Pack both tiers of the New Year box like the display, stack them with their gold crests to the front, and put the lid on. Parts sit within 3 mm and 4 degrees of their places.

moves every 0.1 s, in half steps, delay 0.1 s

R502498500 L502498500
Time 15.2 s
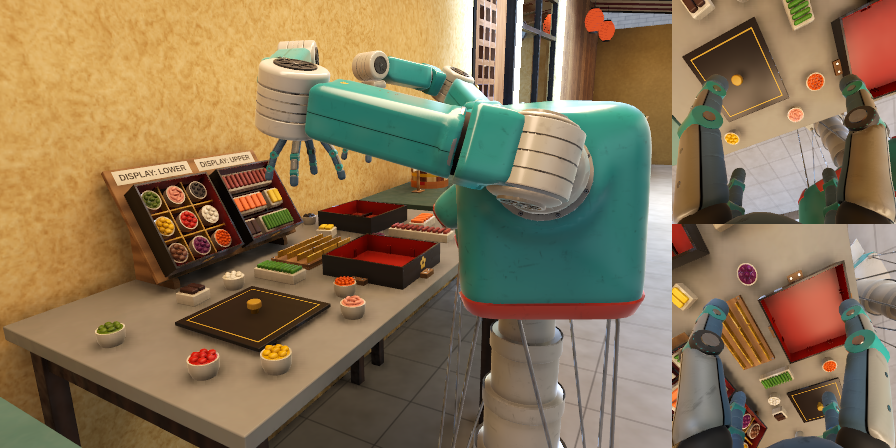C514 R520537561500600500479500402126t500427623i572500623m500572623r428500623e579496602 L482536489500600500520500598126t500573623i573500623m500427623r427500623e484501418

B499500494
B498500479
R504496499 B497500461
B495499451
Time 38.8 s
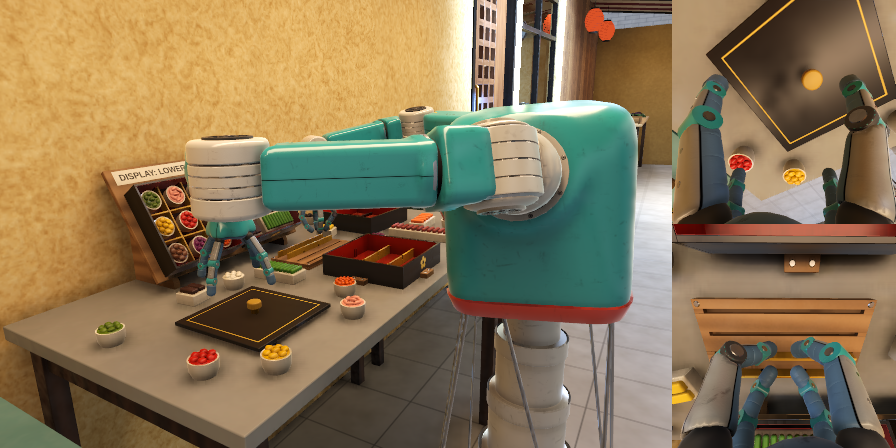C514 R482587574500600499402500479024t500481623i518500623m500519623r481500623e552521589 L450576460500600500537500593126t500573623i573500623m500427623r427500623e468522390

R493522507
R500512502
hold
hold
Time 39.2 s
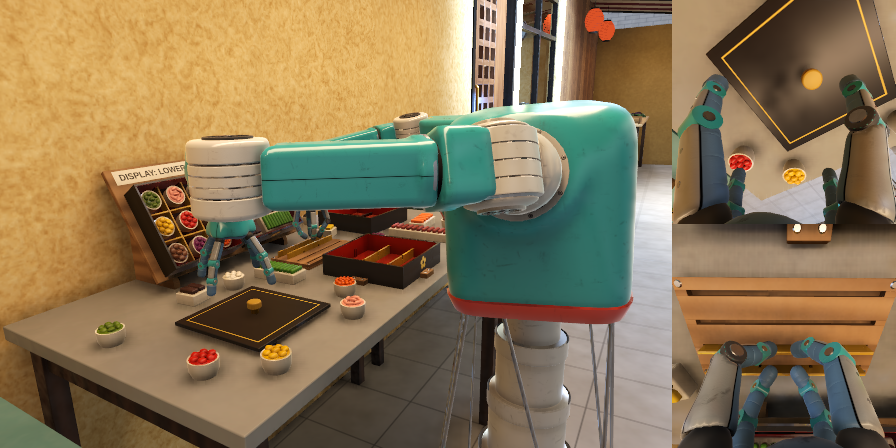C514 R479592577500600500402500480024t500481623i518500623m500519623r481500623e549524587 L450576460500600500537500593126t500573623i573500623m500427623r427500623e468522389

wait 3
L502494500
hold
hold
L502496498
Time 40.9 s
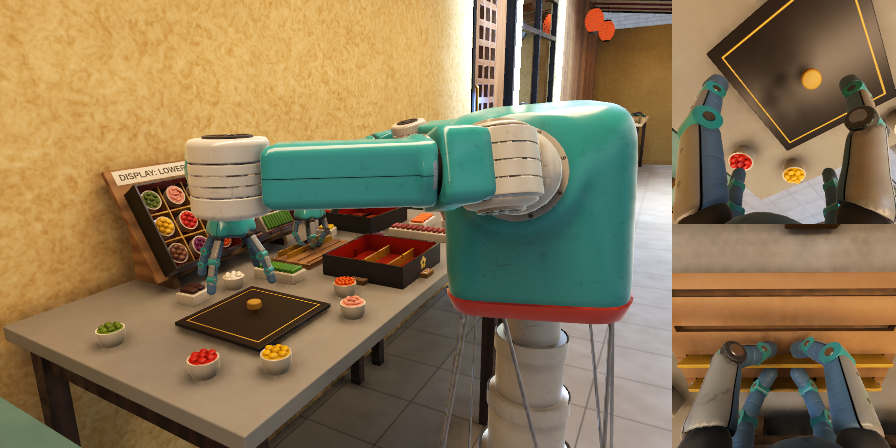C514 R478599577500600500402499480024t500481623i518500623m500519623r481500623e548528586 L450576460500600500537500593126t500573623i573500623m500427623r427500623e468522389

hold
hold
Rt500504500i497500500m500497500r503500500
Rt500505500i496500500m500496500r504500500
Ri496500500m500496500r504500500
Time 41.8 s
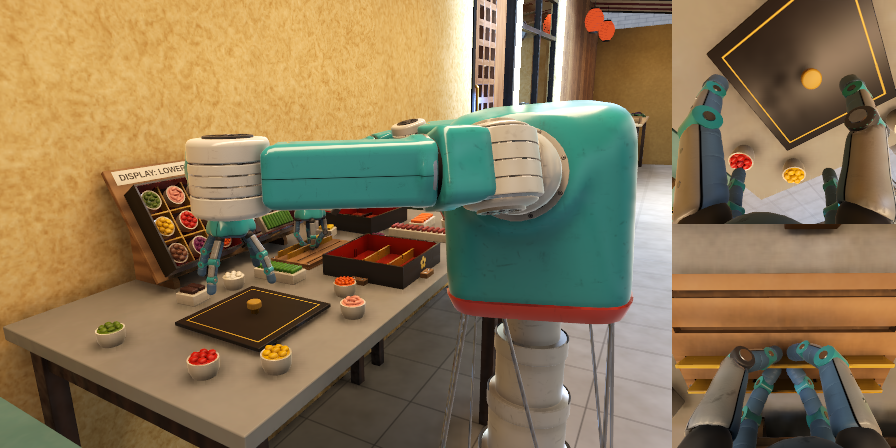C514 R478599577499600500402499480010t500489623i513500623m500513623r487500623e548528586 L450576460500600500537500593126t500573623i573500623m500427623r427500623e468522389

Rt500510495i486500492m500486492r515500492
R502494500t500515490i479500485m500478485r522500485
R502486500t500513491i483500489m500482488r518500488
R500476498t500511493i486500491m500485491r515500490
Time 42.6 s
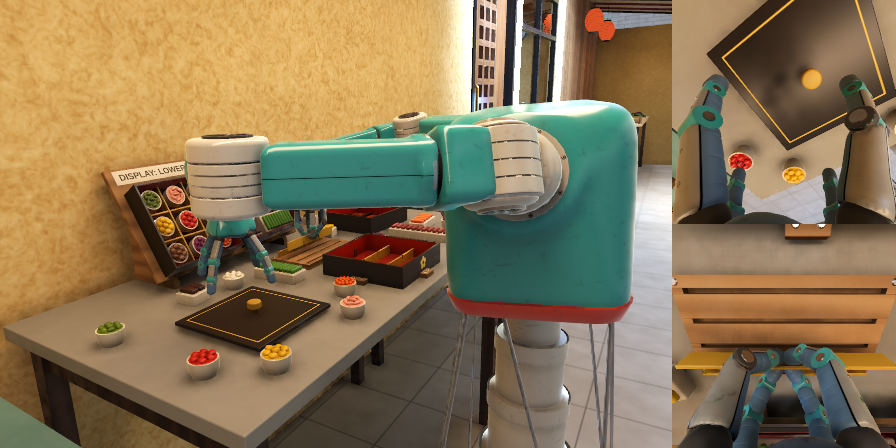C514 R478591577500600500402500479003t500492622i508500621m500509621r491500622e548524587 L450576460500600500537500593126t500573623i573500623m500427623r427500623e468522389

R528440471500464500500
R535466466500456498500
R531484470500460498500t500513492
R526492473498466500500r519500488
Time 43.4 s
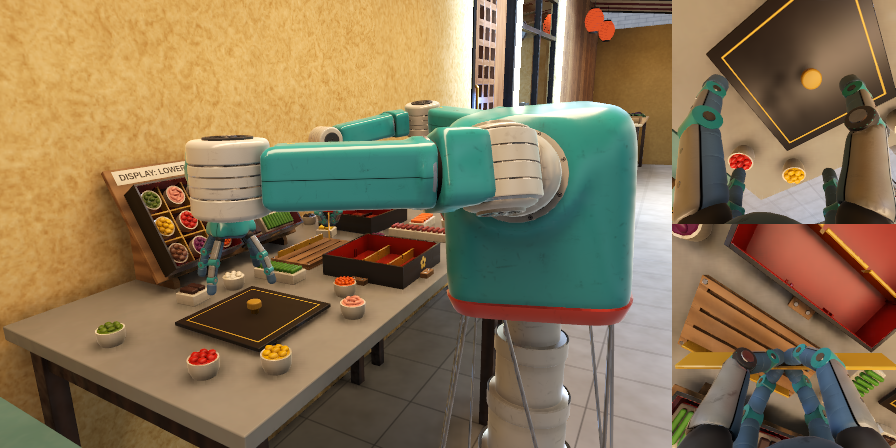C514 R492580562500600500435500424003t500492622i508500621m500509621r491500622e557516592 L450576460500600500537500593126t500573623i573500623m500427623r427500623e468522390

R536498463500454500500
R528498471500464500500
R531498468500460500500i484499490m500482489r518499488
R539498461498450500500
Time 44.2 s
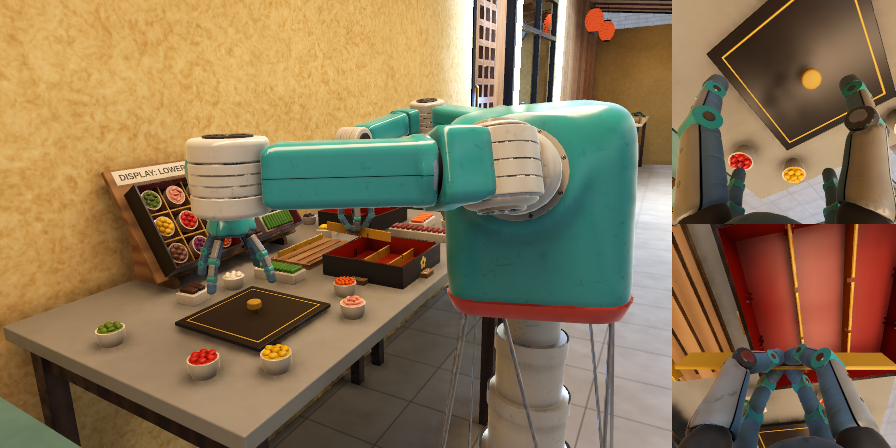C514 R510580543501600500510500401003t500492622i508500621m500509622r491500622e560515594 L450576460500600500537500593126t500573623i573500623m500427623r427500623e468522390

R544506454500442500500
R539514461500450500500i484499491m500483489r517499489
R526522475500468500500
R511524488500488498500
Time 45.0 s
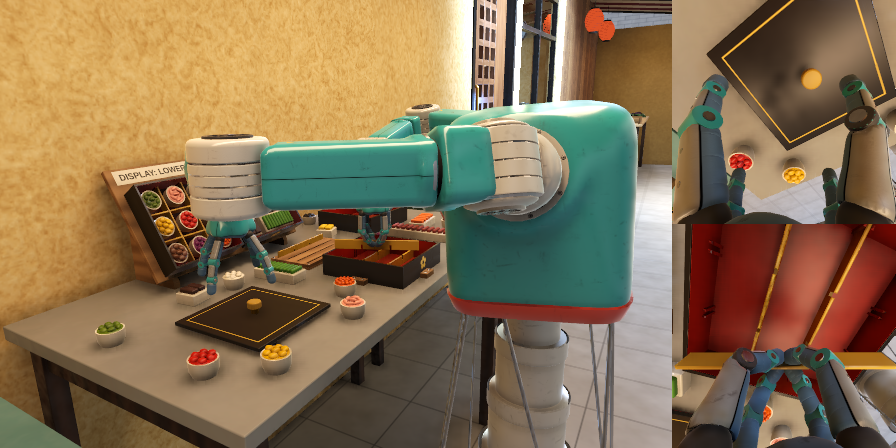C514 R520586533501600500552499415003t500492622i508500621m500509622r491500622e558519593 L450576460500600500537500593126t500573623i573500623m500427623r427500623e468522390

R500498500i487499492m500485490r515499490
R499506504500498502500i487499492r515499490
R499512506i487498493m500486491r515499491
R501514504500506502500i487498492r515498490
R502514500500514500500i487498492m500485491r515498490
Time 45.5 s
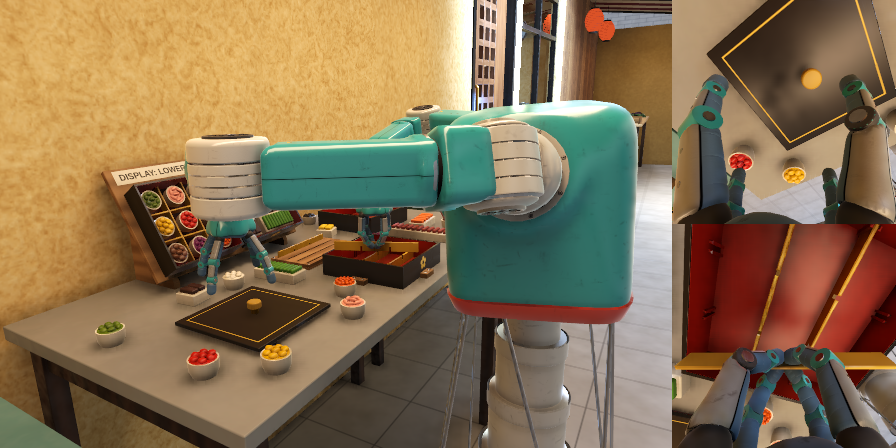C514 R519587534500600499553500415003t500492622i508500621m500509621r491500622e558520593 L450576460500600500537500593126t500573623i573500623m500427623r427500623e468522390

R502510500500524500500i487498492r515498490
R500506500500532500500i487498492r515498490
R502502500500534500500i487498492r515498490e502498502
R502502498500532500500i487498492r516498490
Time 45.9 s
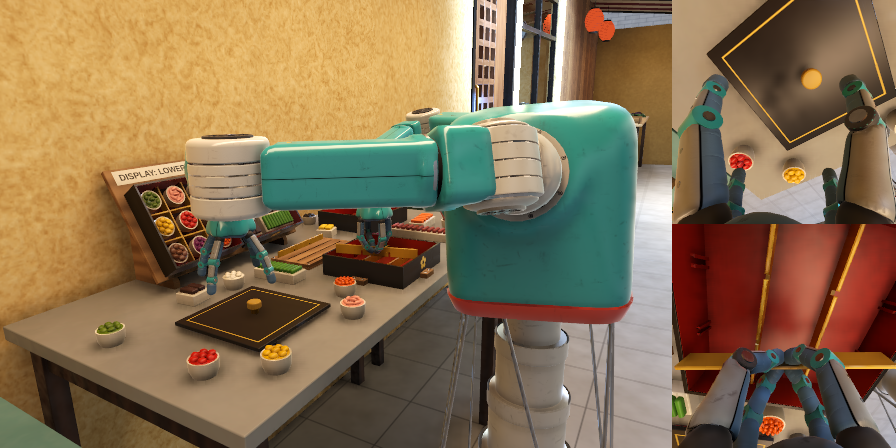C514 R519590534500600499537499407003t500492622i508500621m500509622r491500621e558522593 L450576460500600500537500593126t500573623i573500623m500427623r427500623e468522390

R500506498500522502500i487498492r516498490
R500510500500510502500i486498492r516498490
R502512502500504500500i486498492r516498490
R502514500i486498492r516498490
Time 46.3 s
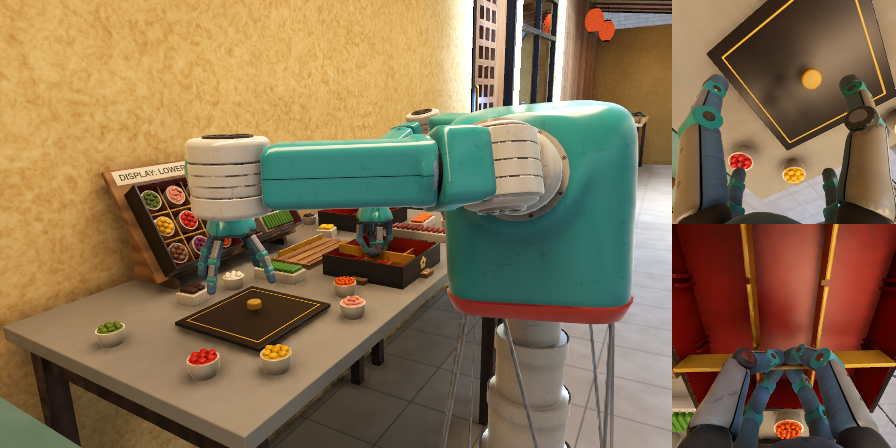C514 R519592534499600499521499402003t500492622i509500621m500509622r491500621e558522593 L450576460500600500537500593126t500573623i573500623m500427623r427500623e468522389

R502518500i486498492r516498490
R502522500i486498492r516498490
R500520500i487498492r516498490
R502518500i487498492m500485490r516498490
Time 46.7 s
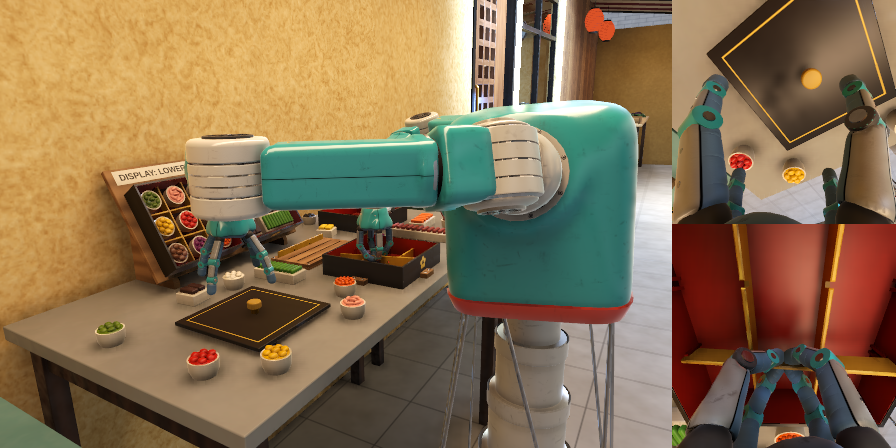C514 R519596534500600499521499402003t500492622i508500621m500509622r491500621e558525593 L450576460500600500537500593126t500573623i573500623m500427623r427500623e468522390

Ri487498492r516498490
R502500500i487498492r516498490
Ri486498492m500484490r516498490
Rt500512493i486498492r516498490
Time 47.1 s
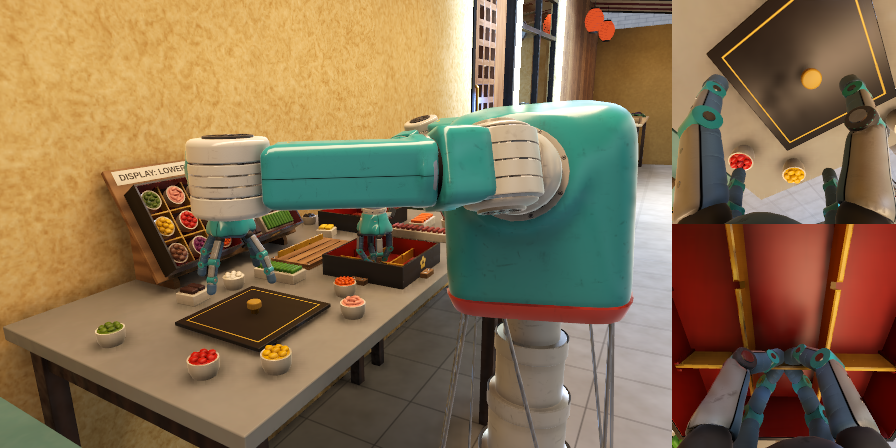C514 R519599534500600499521499402004t500492622i509500622m500509622r491500622e558527593 L450576460500600500537500593126t500573623i573500623m500427623r427500623e468522390

Rt500509495i489498494m500488493r512498493
Rt500503498i496499498m500496498r504499498
Rt500499500i501500500m500501500r499500500
Rt500498500i502500500m500502500r498500500
Rt500497500i503500500m500503500r497500500
Rt500496500i504500500m500504500r496500500
Rt500492500i508500500m500507500r493500500
R502498498t500494501i507500501m500507501r493500501
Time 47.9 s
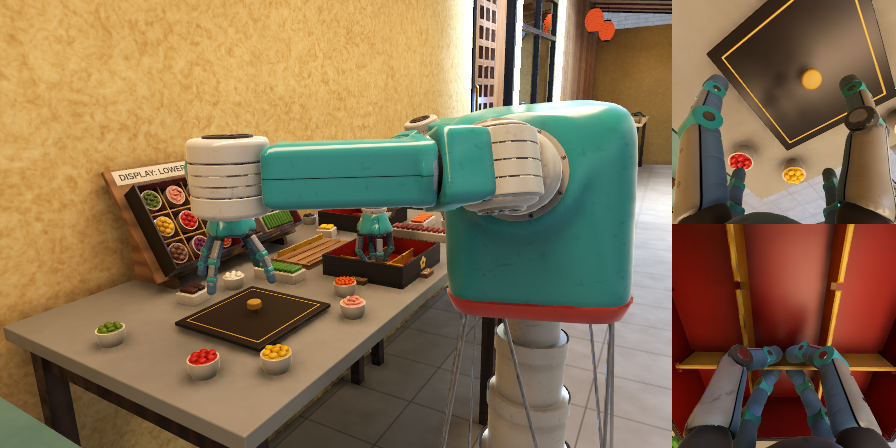C514 R519599534500600499521499402012t500487622i512500622m500513622r487500622e558527593 L450576460500600500537500593126t500573623i573500623m500427623r427500623e468522390

Rm500504501r496500501
Rt500498501r498500501
R500496498i501500501
R500486498
R502474500
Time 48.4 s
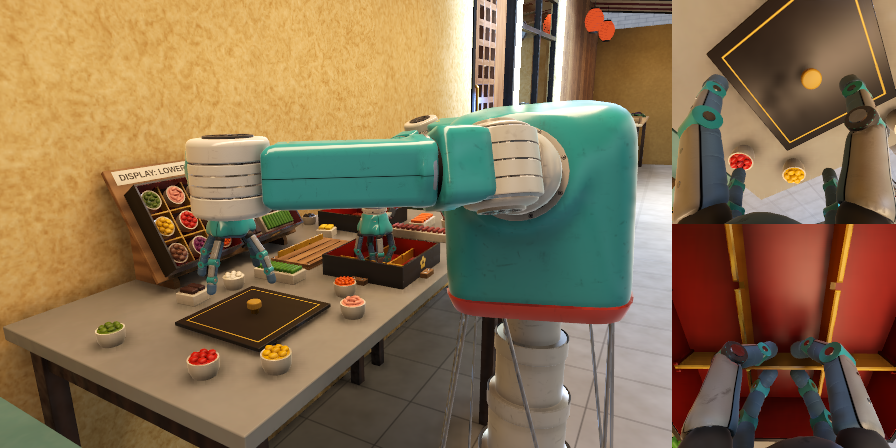C514 R519599534500600499521499402023t500482623i518500623m500519623r481500623e558527593 L450576460500600500537500593126t500573623i573500623m500427623r427500623e468522390

R502468500
R500462500
R495450505500506500500
R487440512500514502500
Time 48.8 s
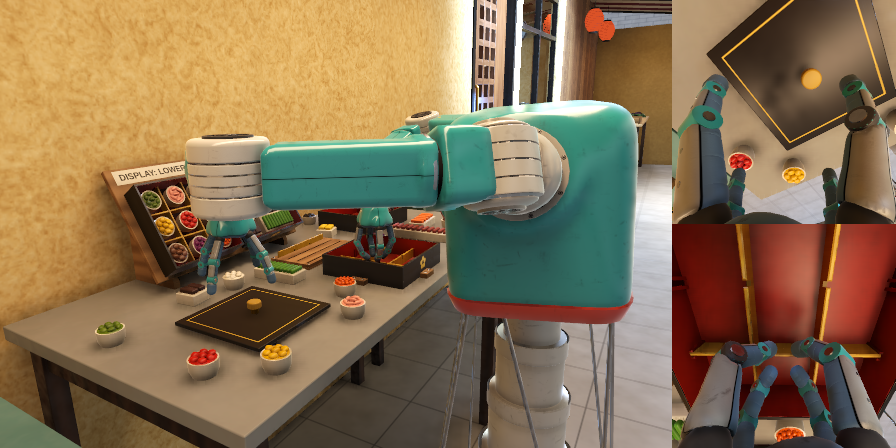C514 R519593534500600499521499402023t500481623i519500623m500518623r481500623e558523593 L450576460500600500537500593126t500573623i573500623m500427623r427500623e468522390

R475446523497526504500
R466460536497534504500
R469478532497532504500 L502498500
R472490527497526504500
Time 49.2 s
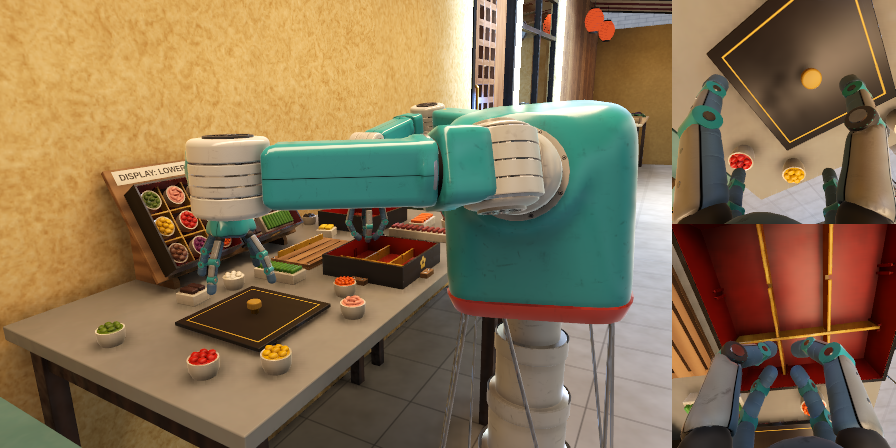C514 R514582539498600498503498400023t500481623i519500623m500518623r481500623e561518594 L450576460500600500537500593126t500573623i573500623m500427623r427500623e468522390

R467496532497532504500e505496503
R459498543497542505500e505496503
R449498551496550507500
R446496556496554507500
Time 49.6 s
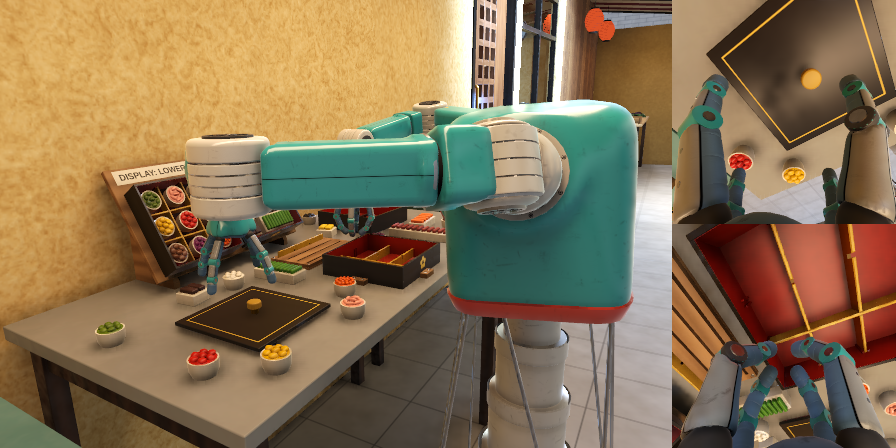C514 R506581547494600497477496403023t500481623i519500623m500518623r481500623e563517595 L450576460500600500537500593126t500573623i573500623m500427623r427500623e468522390

R456496546498544508500
R469498532499534506500
R471496531499532504500
R466496538501536506500
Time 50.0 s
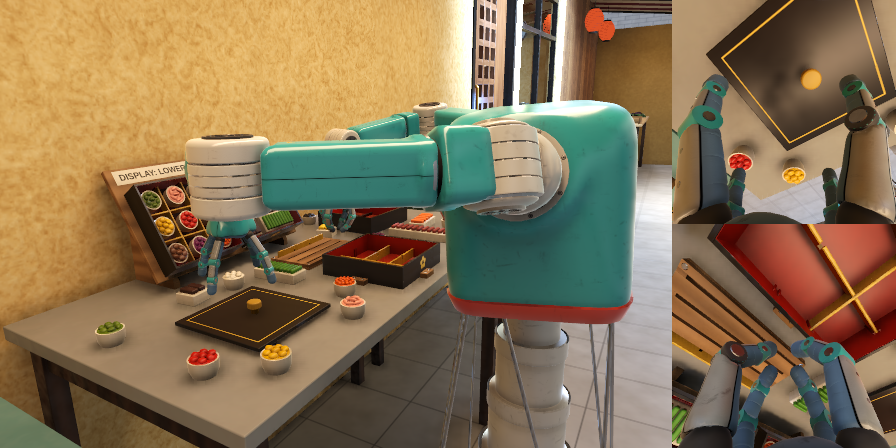C514 R495581557489599498446492416023t500481623i519500623m500518623r481500623e563518595 L450576460500600500537500593126t500573623i573500623m500427623r427500623e468522390

R453498548500546508500
R443498558500556508500
R438496563502560509500
R438496563502560511500e467500481
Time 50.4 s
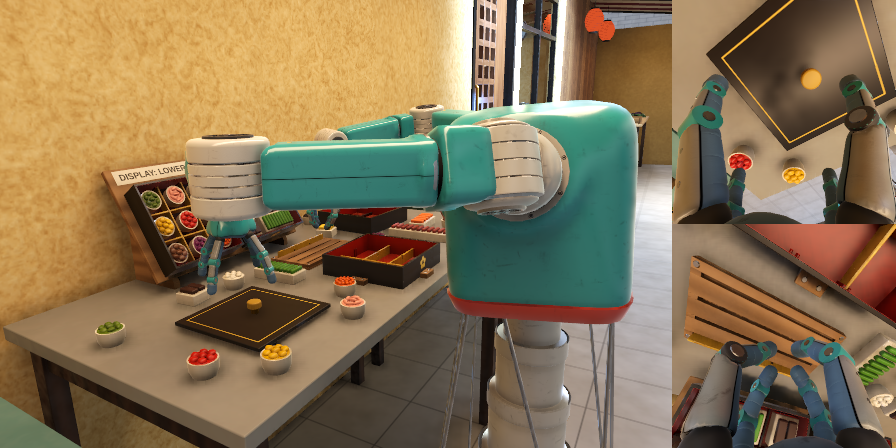C514 R485582568484599503420489440023t500481623i519500623m500518623r481500623e559519594 L450576460500600500537500593126t500573623i573500623m500427623r427500623e468522390

R450508553502552509500
R463518541503540507500
R479526522501524504500
R492522509
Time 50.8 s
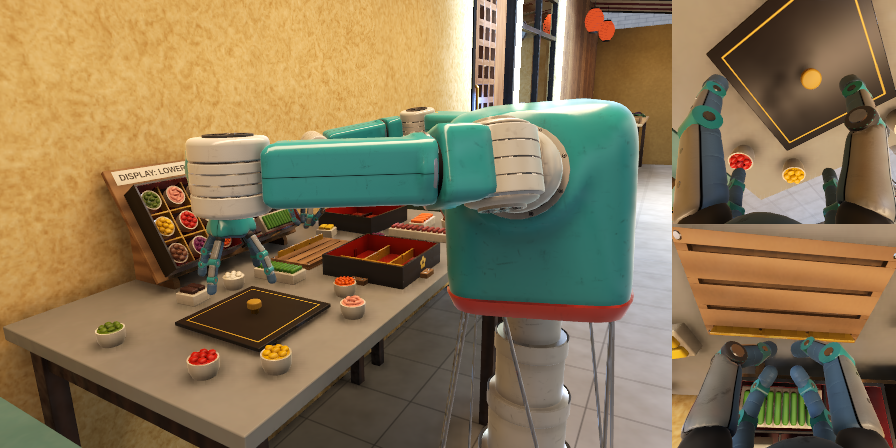C514 R473584580481598511404485475023t500481623i519500623m500518623r481500623e553521590 L450576460500600500537500593126t500573623i573500623m500427623r427500623e468521390

R500512500502502500500
hold
hold
R502496500
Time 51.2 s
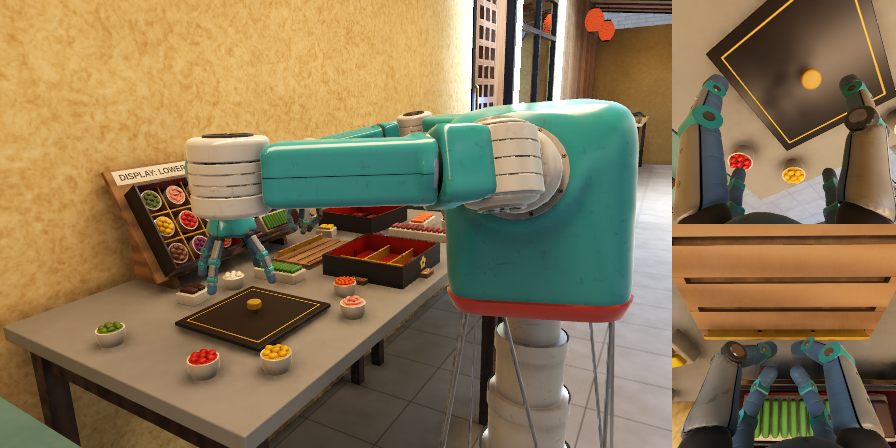C514 R472588582481597512403484479023t500481623i519500623m500518623r481500623e551523589 L450576460500600500537500593126t500573623i573500623m500427623r427500623e468521390

hold
hold
R498506498
R497518495
R499532496
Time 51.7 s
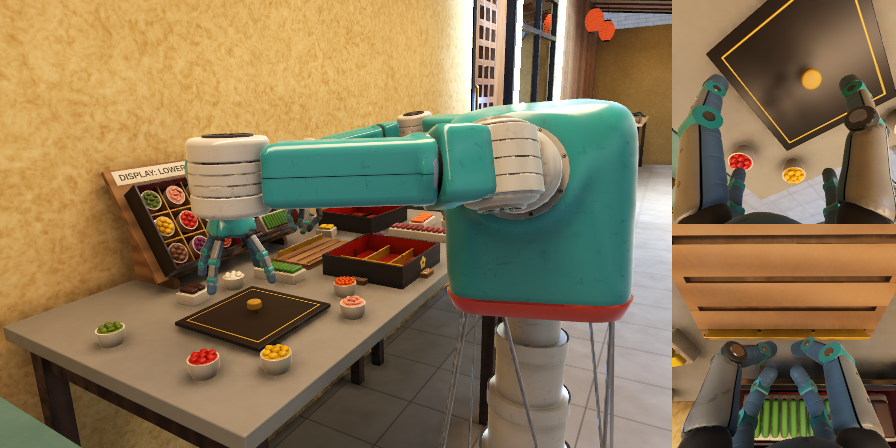C514 R472588582481597512403484479023t500481623i519500623m500518623r481500623e551523589 L450576460500600500537500593126t500573623i573500623m500427623r427500623e468521390

R500538498
R500534498
R500524500
hold
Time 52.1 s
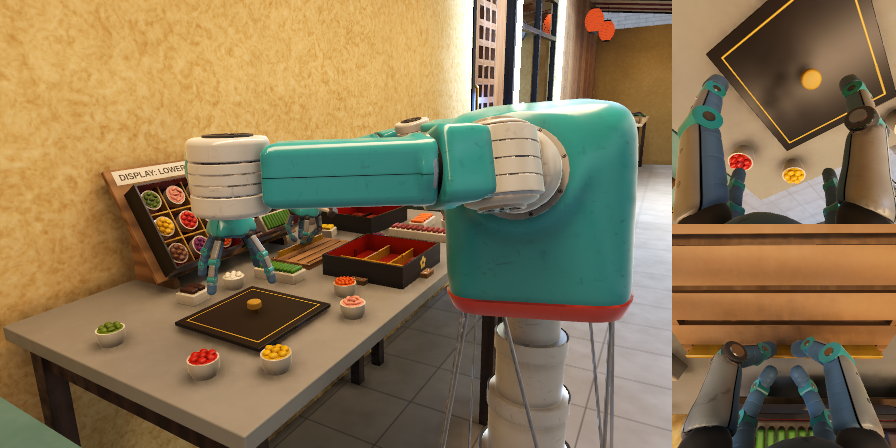C514 R471596581481597512403484479023t500481623i519500623m500518623r481500623e550528588 L450576460500600500537500593126t500573623i573500623m500427623r427500623e468521390

R502500498
hold
hold
Rt500505500i496500500m500496500r504500500
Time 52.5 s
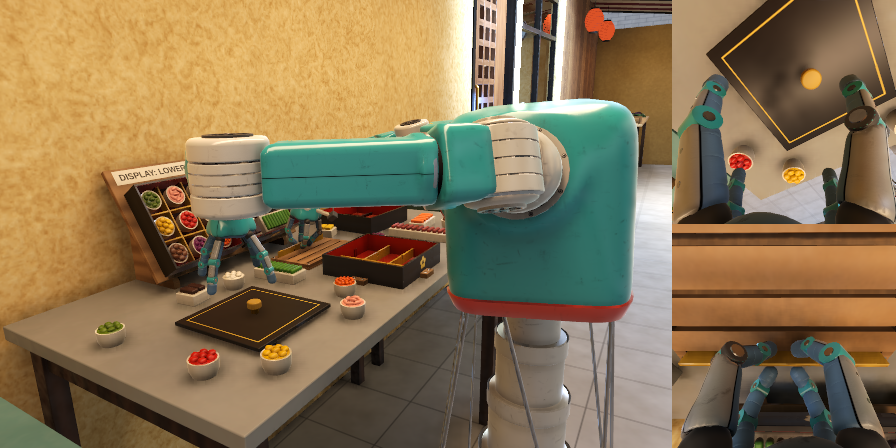C514 R471598581481597512403484479023t500481623i519500623m500518623r481500623e550529587 L450576460500600500537500593126t500573623i573500623m500427623r427500623e468521390

Ri495500500r505500500
Rt500505500i495500500m500496500
Rt500505500i494500500m500495500r505500500
Rt500504500i495500500m500495500r505500500
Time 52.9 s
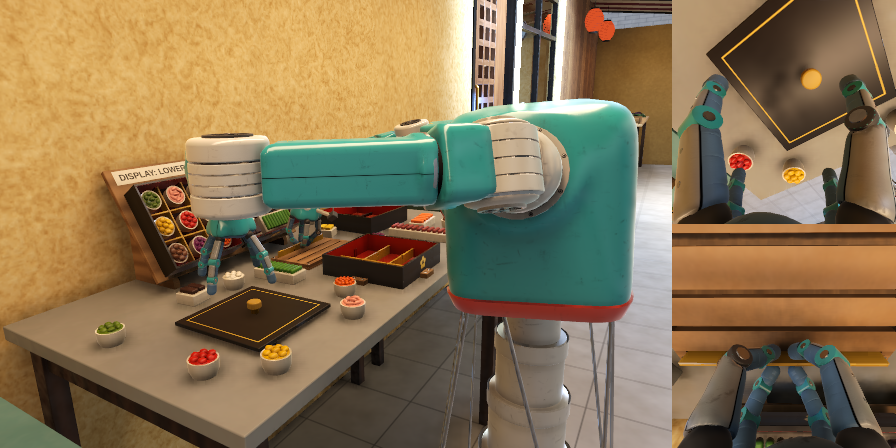C514 R471598581481597512403484479015t500487623i514500623m500515623r485500623e550529587 L450576460500600500537500593126t500573623i573500623m500427623r427500623e468521390

Rt500502500i498500500m500497500r503500500
Rt500506497i491500496m500492496r509500496
Rt500512493i483500490m500485491r516500490
Rt500513493i482500489m500483490r517500490
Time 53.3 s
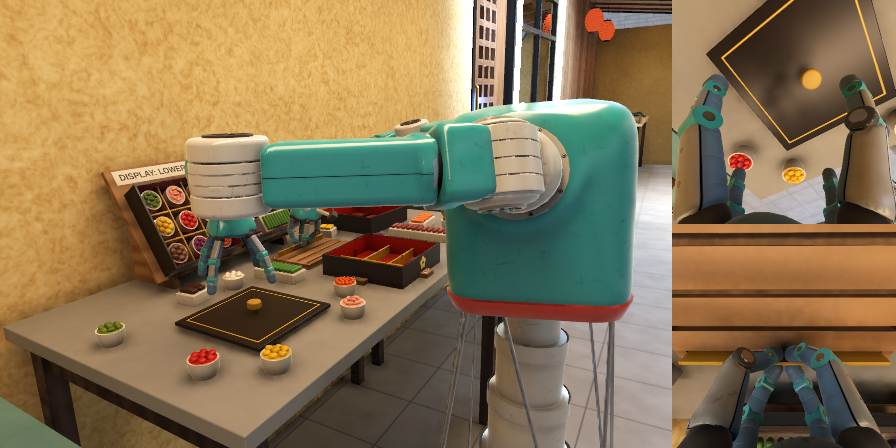C514 R471598581481597512403484479006t500490623i510500623m500510622r490500623e550529587 L450576460500600500537500593126t500573623i573500623m500427623r427500623e468521390

R502486500t500510494i486500491m500487492r514500492
R502474500t500509495m500488493r513500493
R502464498t500508495i487500492r512500493
R505456495500498500500i488500493m500489494
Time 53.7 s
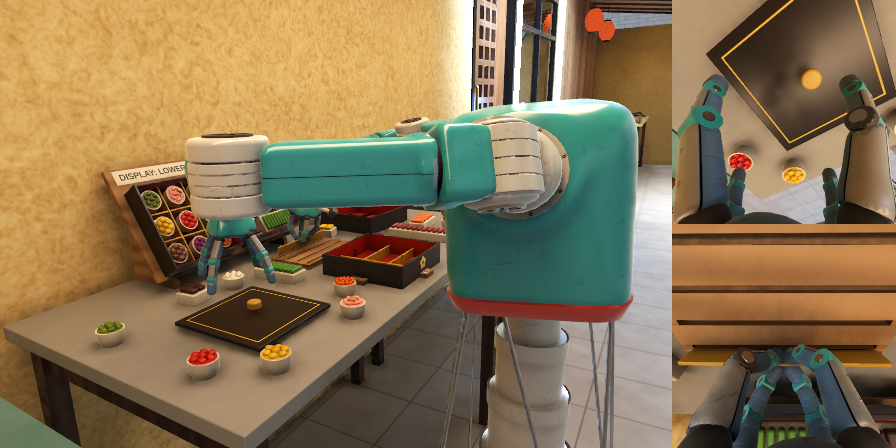C514 R471595581481597512403484479004t500492622i508500622m500509622r491500622e550527588 L450576460500600500537500593126t500573623i573500623m500427623r427500623e468521390

R521438488498490500500
R537428479498482498500e529456520
R553442472499472496500t500509495
R558464465499466496500
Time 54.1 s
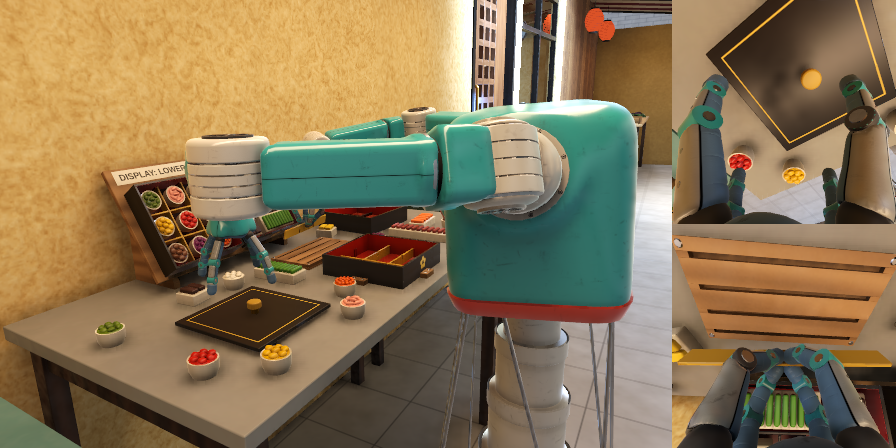C514 R477582578481598510406485470004t500492622i508500622m500509622r491500622e555521591 L450576460500600500537500593126t500573623i573500623m500427623r427500623e468522390

R551482470499472496500
R542492476498478498500
R546496473499472496500
R563498464499464496500
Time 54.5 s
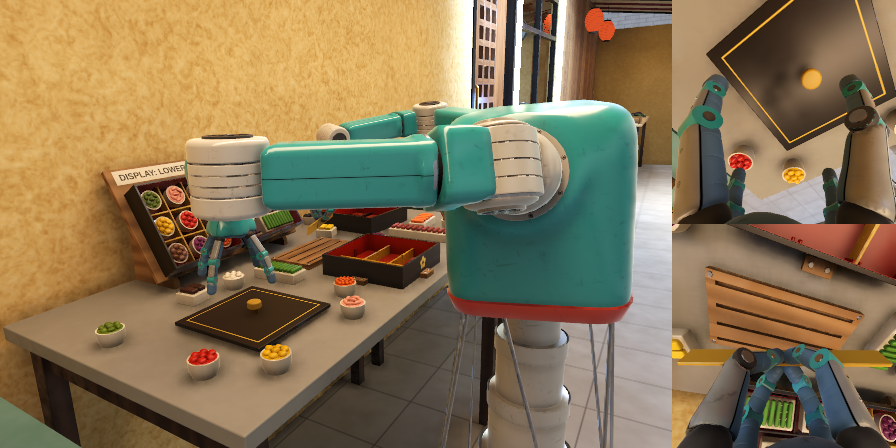C514 R487579571482598505414487450004t500492622i508500622m500509622r491500622e563517595 L450576460500600500537500593126t500573623i573500623m500427623r427500623e468522390

R581498453499450494500
R591498447500440492500e546484516
R582498449500440492500
R568498459502446492500
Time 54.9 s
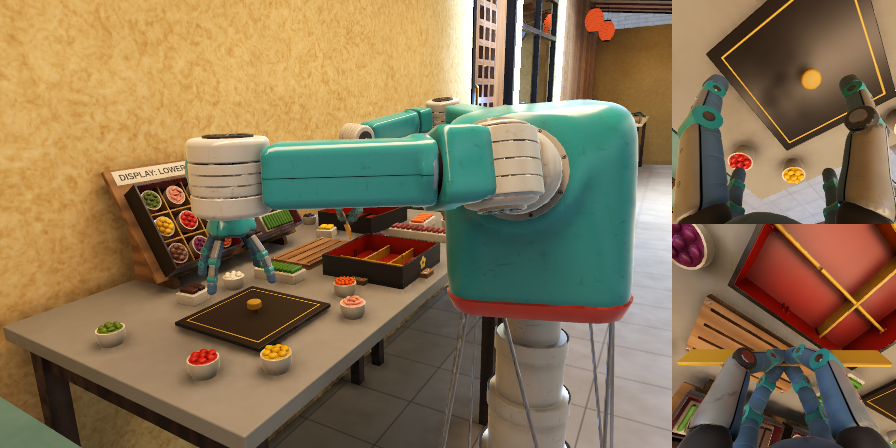C514 R505579560486599499440490421004t500492622i508500622m500509622r491500622e572515599 L450576460500600500537500593126t500573623i573500623m500427623r427500623e468522390

R551498470501458494500
R537498479501466496500
R539498477501458494500
R546498475503446495500
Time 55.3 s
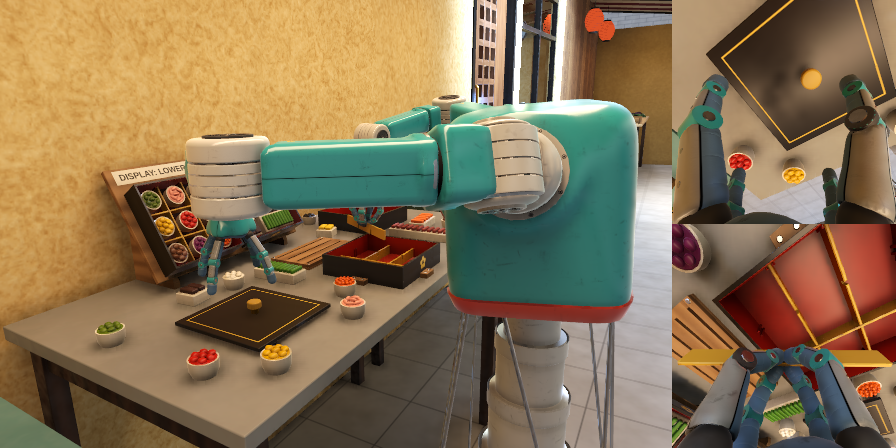C514 R516579554491599496469493405004t500492622i508500622m500509622r491500622e577514600 L450576460500600500537500593126t500573623i573500623m500427623r427500623e468522390

R544496476503440495500
R539496479506438493500
R530498486505444495500
R520500490505450497500
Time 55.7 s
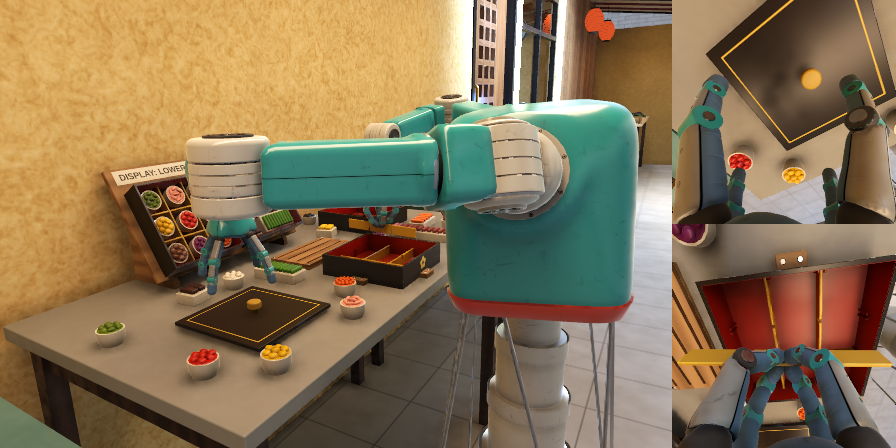C514 R525579549497600496514497401004t500492622i508500622m500509622r491500622e578513600 L450576460500600500537500593126t500573623i573500623m500427623r427500623e468522390

R518508493505450495500e492498498
R516518493505450495500
R511524496502466498500
R506524499502484500500
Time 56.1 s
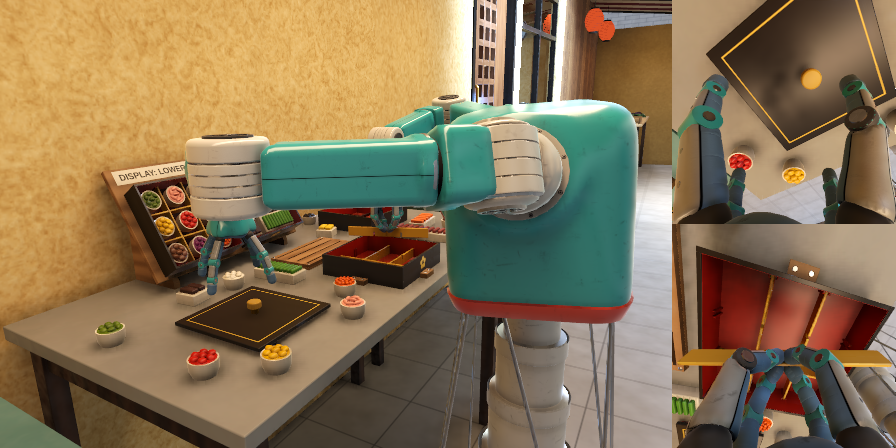C514 R529582548501600499548499412004t500492622i508500622m500509622r491500622e577513600 L450576460500600500537500593126t500573623i573500623m500427623r427500623e468522390

R504514499502494500500
hold
hold
hold
R502506502498500500500
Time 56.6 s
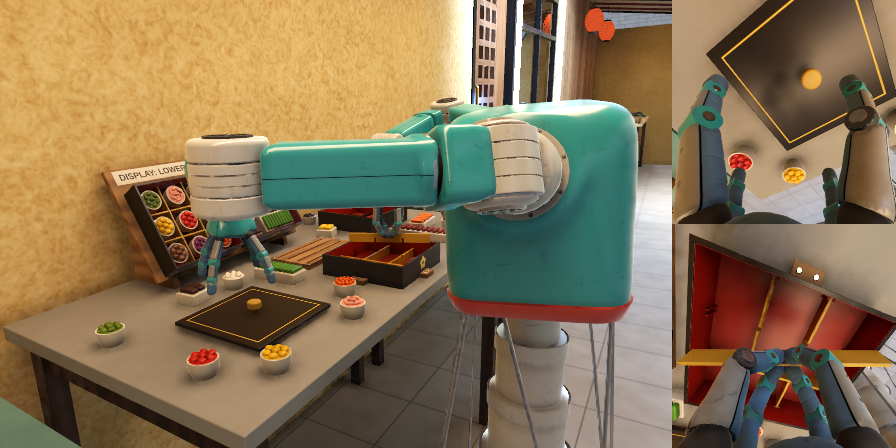C514 R529585547500600500552500415004t500492622i508500622m500509622r491500622e576515600 L450576460500600500537500593126t500573623i573500623m500427623r427500623e468522390

R501514504498502502500
R501516504498508502500
R500514500500514500500i487499493r512499493
R500510498500524500500i487499493r512499493
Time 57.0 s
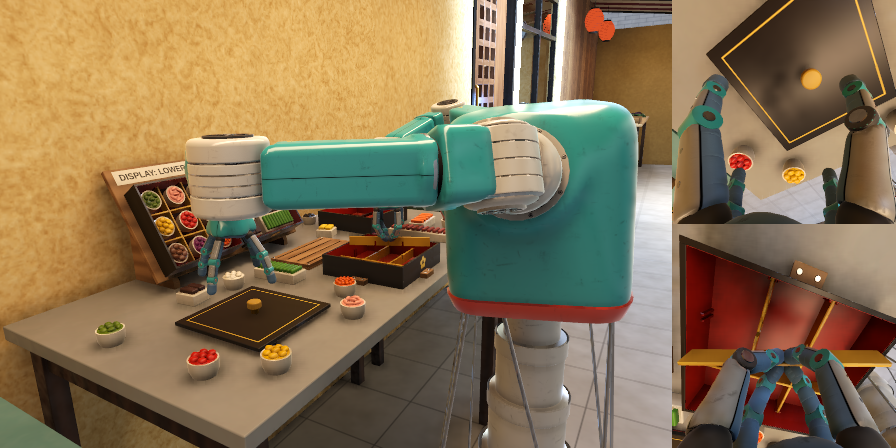C514 R529587548500600498550499413004t500492622i508500622m500509622r491500622e577517600 L450576460500600500537500593126t500573623i573500623m500427623r427500623e468522390

R500504500500532500500i487499493r512499493
R502502502500534500500i487499492r512499493
R502502500500530500500i488499492r512499493
R500506500500520500500i488499492r512499493
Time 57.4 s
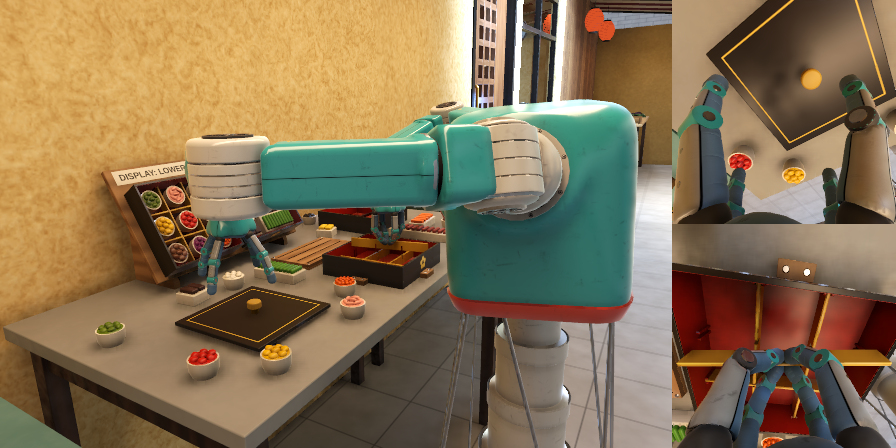C514 R529589548500600498530498405004t500492622i509500622m500509622r491500622e577518600 L450576460500600500537500593126t500573623i573500623m500427623r427500623e468522390

R500510500502512500500i488499493m500490494r512499493
R500512500i487499492r512499493
R500514500i487499492m500489494r512499493
R502518500i486499492r512499493
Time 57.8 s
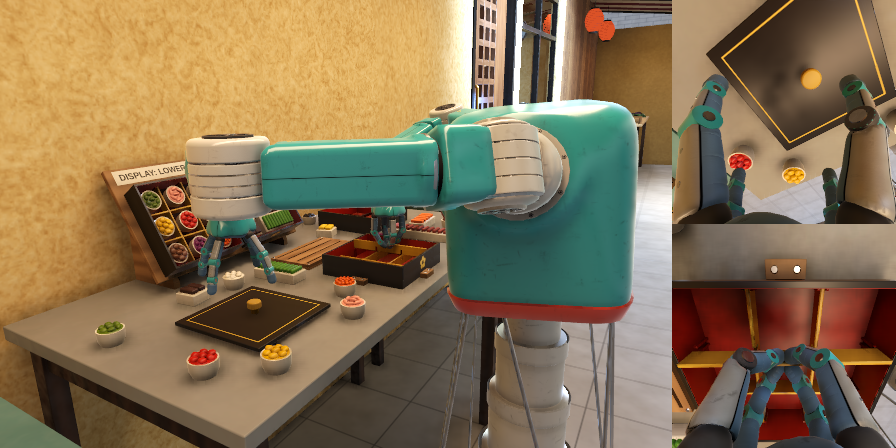C514 R529592548500600499520499402004t500492622i509500622m500509621r491500622e576520600 L450576460500600500537500593126t500573623i573500623m500427623r427500623e468522390

R502522500t500510494i486499492r513499492
R502522500i486499492m500488493r513499492
R502516500i486499492r513499492
R500508500i487499492r513499492
